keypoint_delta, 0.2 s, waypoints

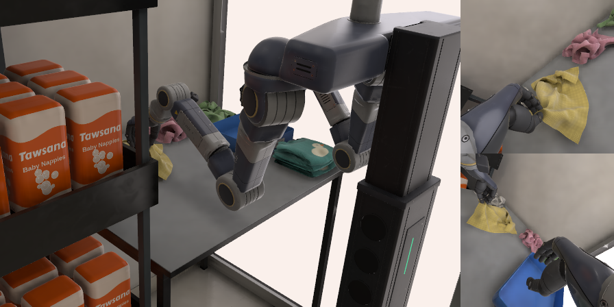R 103 579 1548, -23 97 11, -88 -26 41, 41, tips 15 19 124, 21 75 126, 4 75 125, -12 76 122, -28 77 109. L -209 658 1378, -8 99 7, 73 10 -68, 0, tips 16 -44 122, 21 -58 125, 4 -58 125, -12 -53 122, -28 -56 109. Base. Camera 1560, 2 44 90, 100 -6 0

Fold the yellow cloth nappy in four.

R475508491497499502505501498t500502500i500498500m500499500r500498500l500498500 L495515451501500499501500499t502488495i499510496m500504498r500500500l500500500 B501500500
